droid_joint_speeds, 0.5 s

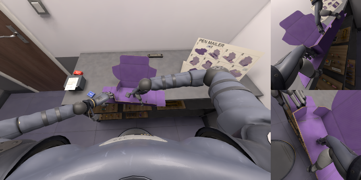R joints 67 29 -103 110 49 -67 65, 380 -38 840, -35 -14 -93, 82 44 -38, 96, tips 15 -8 122, 21 104 125, 4 106 126, -13 107 122, -28 103 103. L joints 26 66 -77 115 -7 -12 58, 391 175 818, 21 -22 -95, -65 70 -31, 54, tips 15 -12 125, 21 -81 125, 4 -82 126, -12 -83 121, -28 -85 110. Torso joints 767. Base. Head -3 60. Camera 114 -3 1461, 50 -3 -87, -5 -100 0

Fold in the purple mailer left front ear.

[0.00, 0.00, 0.00, 0.00, 0.00, 0.00, 0.00, 0.00, 0.003, 0.000, -0.001, 0.000, 0.000, 0.000, 0.000, 0.000, 0.000, 0.000, 0.000, 0.000, 0.000, 0.000, 0.000, 0.60, -0.21, -0.52, 0.10, 0.65, -0.32, -0.47, 0.47, 0.001, -0.003, 0.000, 0.001, 0.004, 0.000, 0.000, 0.003, 0.000, 0.000, 0.003, 0.000, 0.000, 0.002, 0.000, 0.000, 0.000, 0.000, 0.000, 0.00, 0.00]
